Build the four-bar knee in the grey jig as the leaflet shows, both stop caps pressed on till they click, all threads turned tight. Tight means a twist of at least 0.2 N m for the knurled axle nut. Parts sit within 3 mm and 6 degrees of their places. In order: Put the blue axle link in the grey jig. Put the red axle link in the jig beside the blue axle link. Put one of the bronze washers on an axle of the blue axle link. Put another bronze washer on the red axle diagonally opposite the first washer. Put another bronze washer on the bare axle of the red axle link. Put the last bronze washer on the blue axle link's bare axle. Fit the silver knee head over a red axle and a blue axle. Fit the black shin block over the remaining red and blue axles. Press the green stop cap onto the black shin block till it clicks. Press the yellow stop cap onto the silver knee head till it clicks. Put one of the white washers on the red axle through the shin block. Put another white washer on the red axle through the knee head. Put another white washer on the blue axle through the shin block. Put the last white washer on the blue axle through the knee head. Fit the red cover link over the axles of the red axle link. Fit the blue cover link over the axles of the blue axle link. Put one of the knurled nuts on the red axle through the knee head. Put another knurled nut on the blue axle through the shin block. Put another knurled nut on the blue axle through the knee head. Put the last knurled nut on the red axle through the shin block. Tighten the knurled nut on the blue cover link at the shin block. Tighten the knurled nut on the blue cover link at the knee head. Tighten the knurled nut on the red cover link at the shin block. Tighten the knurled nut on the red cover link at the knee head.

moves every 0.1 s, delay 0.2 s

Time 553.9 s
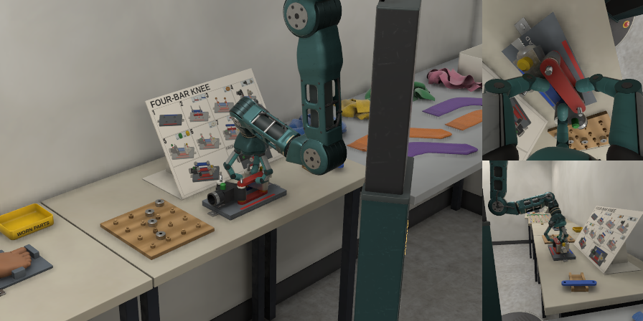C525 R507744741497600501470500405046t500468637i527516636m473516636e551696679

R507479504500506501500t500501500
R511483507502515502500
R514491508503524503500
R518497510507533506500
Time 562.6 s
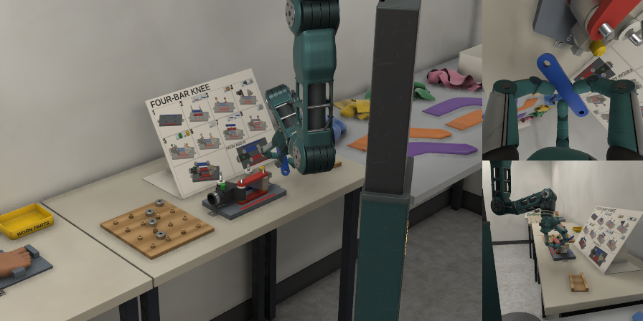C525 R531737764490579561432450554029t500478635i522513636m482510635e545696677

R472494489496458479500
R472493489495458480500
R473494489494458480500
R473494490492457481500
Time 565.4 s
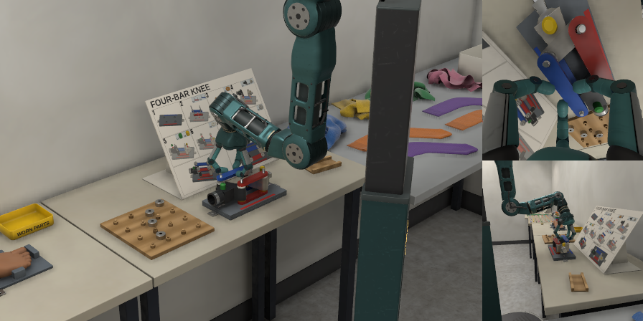C525 R495743748498600503467502406030t500478636i523513636m482511635e540697688

Rt500502499i494496497m503498498
Ri493496497m504498498
Rt500502498m504498497
hold
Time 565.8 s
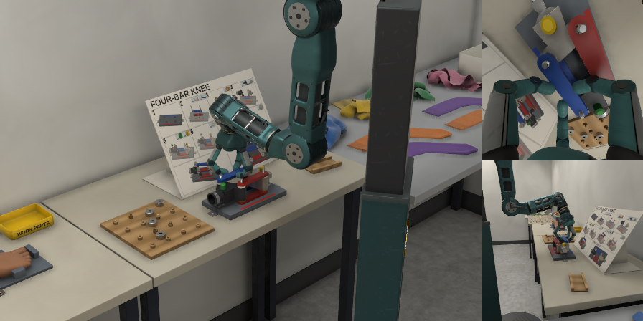C525 R495744748498600502467502406029t500478635i522513636m482511635e540697689

Rt500500499i495497498m501499499
Rt500495501i500500499m496502501
Rt500492502i503502501m492504502
Rt500493502i504502501m492505501
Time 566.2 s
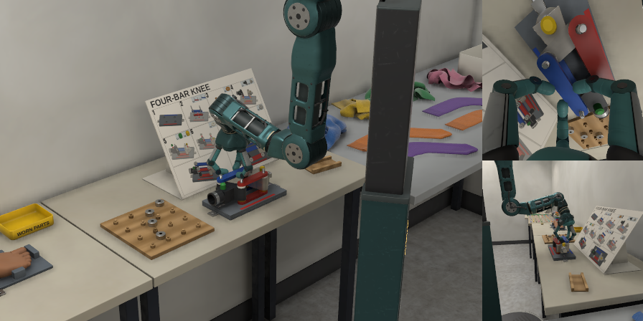C525 R495744748498600502467501406029t500478635i522513636m482510635e540697689

Rt500496501i504502502
Rt500499500i504502502m498501500
hold
hold
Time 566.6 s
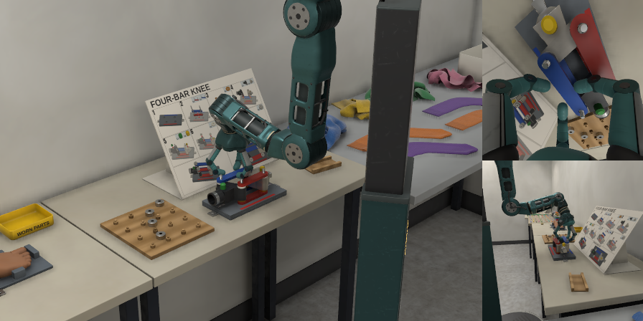C525 R495744748498600502467501406042t500470637i524514636m474515636e540697689

Ri504502502
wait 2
R501496499t500501500i501500501m501499500
R501490498t500505498i495497498m505497498
R497482495t500510496i487493493m512493494
R491479490501498500500t500514493i482489488m517490489
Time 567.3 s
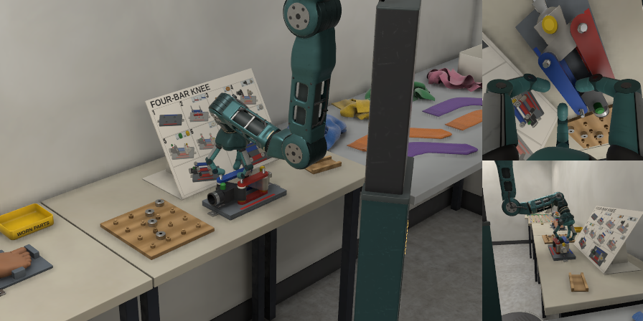C525 R495743748498600502467502406043t500470637i526515637m474515636e540697689

R479487479500491500500t500499501i500500501m499500501
R468499468499484499500t500494504i508505506m492504506
R462507462499481499500
R460512461500480499500
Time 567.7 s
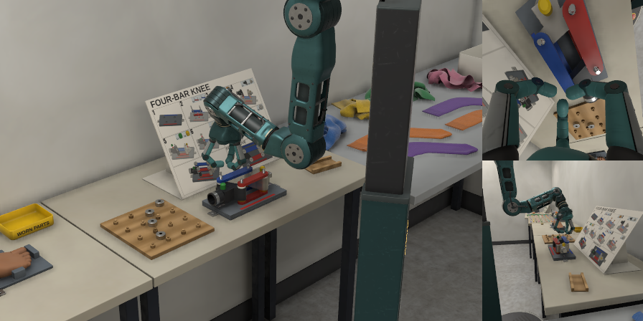C525 R488737742498600503475502403021t500479634i515509632m484509632e539697689

R456515464500479499500
R452515470499479500500
R448514477498479500500
R446514482498479500500
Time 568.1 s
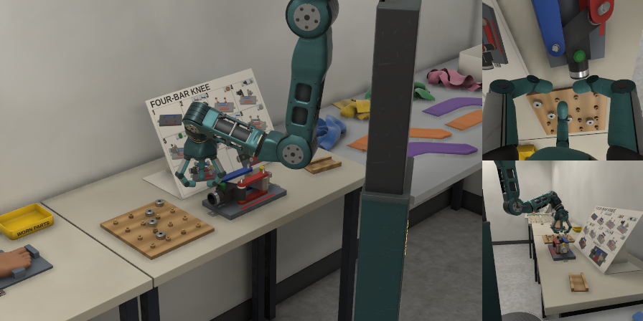C525 R471742726500600503505503400036t500474636i523513636m477513636e536696689

R447514486499480500500
R451514489499482500500
R460514492499486500500
R470513495500490501500
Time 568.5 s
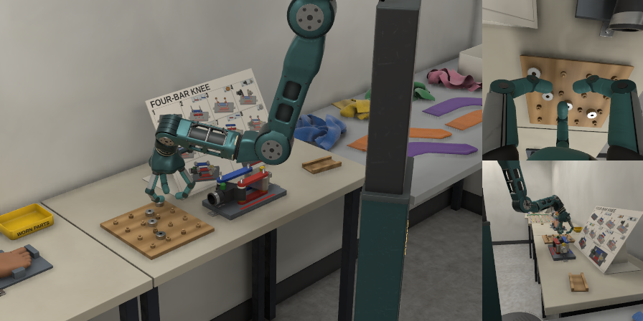C525 R451747720500600501531501405036t500474637i523513636m477513636e521694691

R484508497500494501500
hold
hold
hold
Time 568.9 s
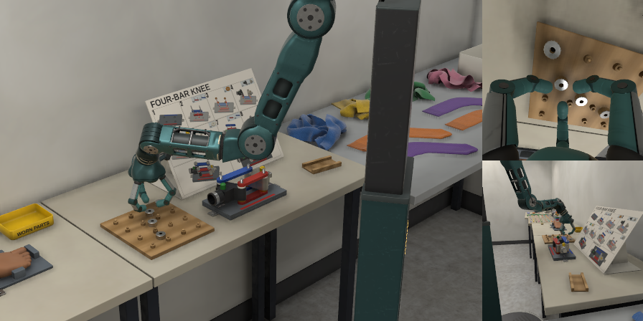C525 R438752717501600500546500411036t500474637i523513636m477513636e511691691

hold
hold
R500504501
R500508502
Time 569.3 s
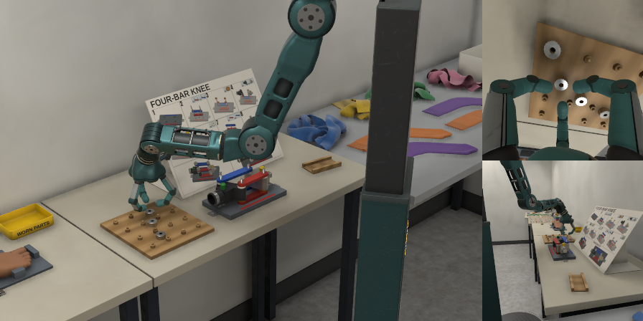C525 R438752717500600500546500411036t500474637i523513636m477513636e511691691

R500512502
R499513501
R500512500
R500510500
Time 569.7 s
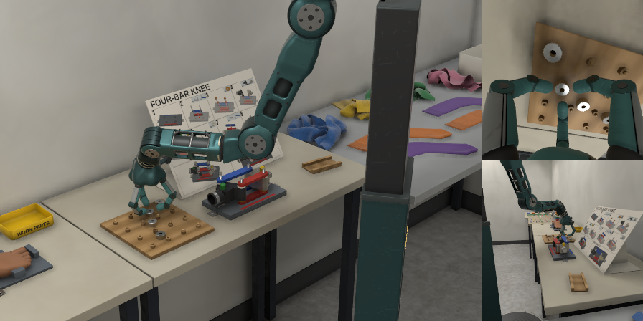C525 R438756718500600500546500411036t500474637i523513636m477513636e511691692

R500507500
R500504500
hold
hold
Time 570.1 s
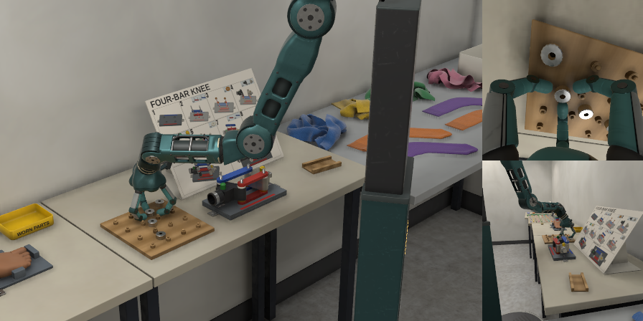C525 R438760718500600500546500411036t500474636i523513636m477513636e510690692

Rt500506500i496498500m504498500
hold
Ri496498500m504498500
Rt500503500i496498500m504498500
Ri496498500m504498500
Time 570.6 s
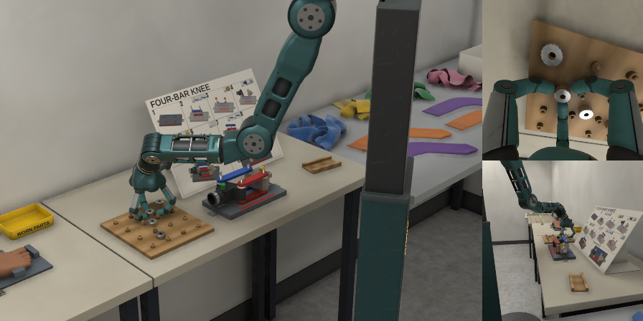C525 R438760718500600500546500411029t500478636i521512636m479512636e510690692

Rt500503500i496498500m504498500
Rt500499500i499500500m500500501
Rt500500498i497499498m502499498
Rt500502497i495497496m505497496
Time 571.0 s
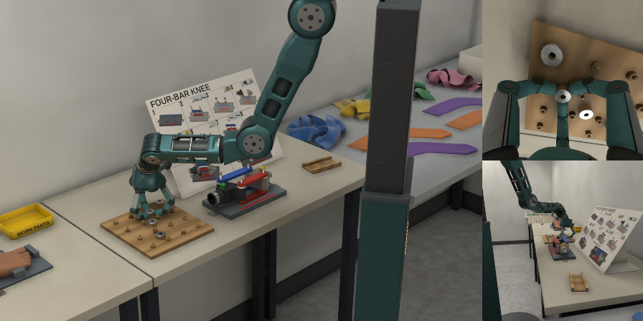C525 R438760718500600500546500411023t500481637i517510637m483510636e510690692

Rt500505497i493496496m507496496
Ri494497497m506497497
Rt500503499
hold
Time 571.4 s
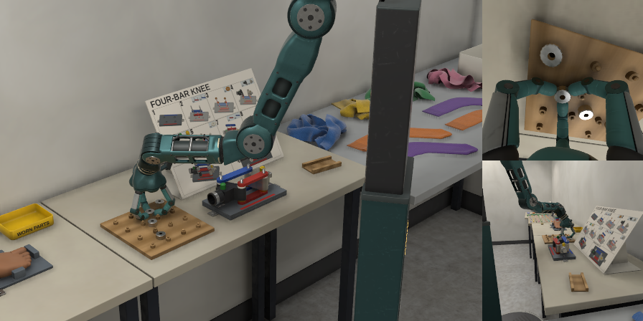C525 R438760717500600500546500411021t500481635i516509635m484509635e510690692

hold
R500497500
R500493500
R500488500
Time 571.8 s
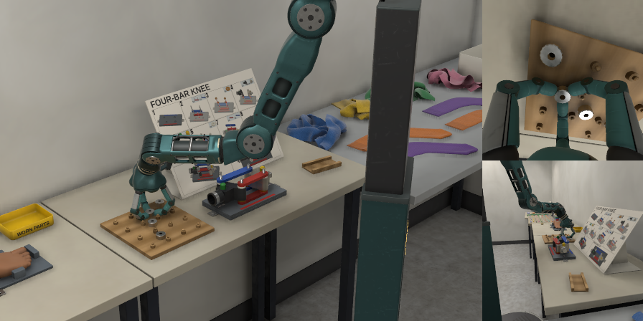C525 R438760717500600500546500411021t500481635i516509635m484509635e510690692

R501484500
R505478500
R512473502500501500500
R529475505500503500500
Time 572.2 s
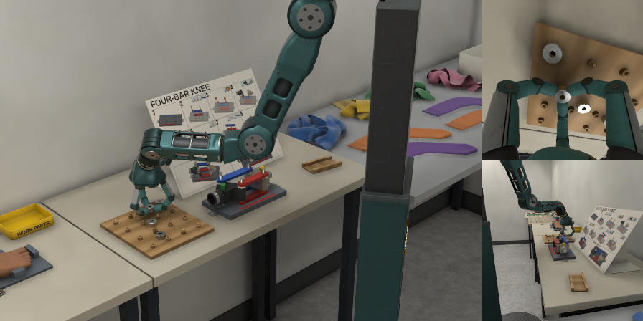C525 R438755718500600501546500411021t500481635i516509635m484509635e511691692

R546479507500505500500
R557484508499506500500
R561487508499506499500
R561489511500506499500
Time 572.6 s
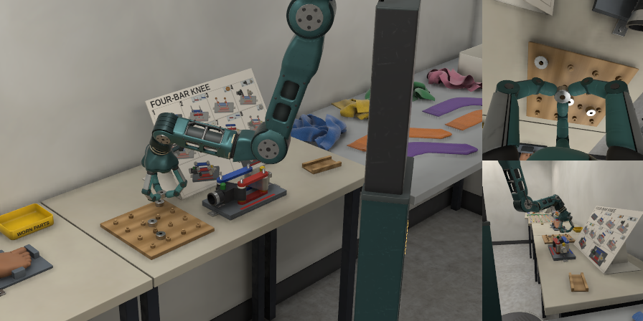C525 R450745719500600501543501410021t500481635i516509635m484509635e522694691

R560489514501506499500
R558489519500506499500
R555489524500506499500
R553489530500506499500
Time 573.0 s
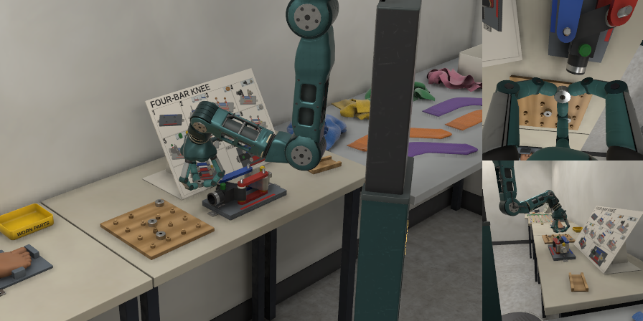C525 R475740724500600500534500406021t500481635i516509635m484509635e543697687

R551489533501505499500
R548489533501505499500
R545491532501505499500
R538495527501504499500
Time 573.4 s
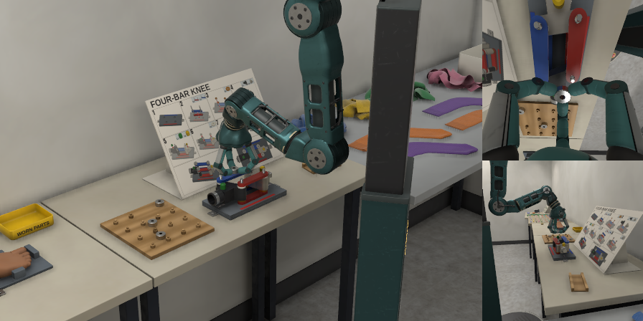C525 R498735735500600500526500404021t500481635i516509635m484509635e552696679

R530498521500504499500
R516499512
R506500505i495496497m505496497
Ri495496497m505496497
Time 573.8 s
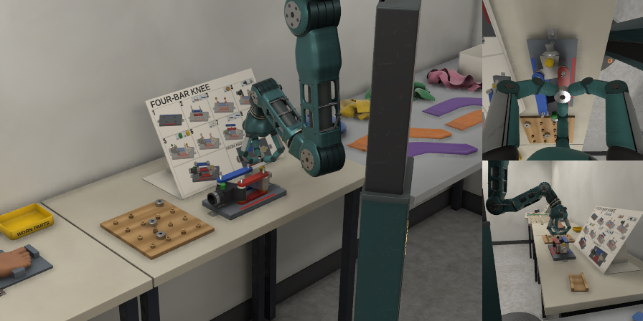C525 R515732746500600500520500402021t500481635i516509635m484509635e549695675

Ri495496497m505496497
Ri495496497m505496497
R500503500i495496497m505496497
R501506500i495496497m505496497
